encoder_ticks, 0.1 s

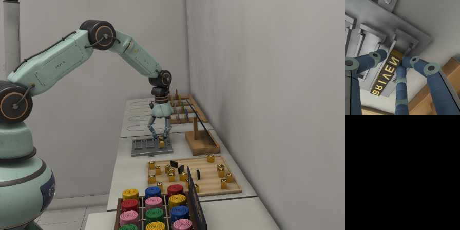R joints -37 49 75 -5 48 41, 464 379 840, 0 3 -100, 100 -1 0, 20, tips 0 -38 146, 7 4 147, -7 2 147. Torso joints 268. Base. Camera 403 -1138 1326, 6 96 -25, 99 -8 -6
1624,2609,2905,1989,2593,2517,20,0,-38,146,7,4,147,-7,2,147,268,0,0,2048

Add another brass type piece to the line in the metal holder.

1635,2585,2926,1992,2595,2521,19,0,-38,146,7,4,146,-6,1,146,268,0,0,2048
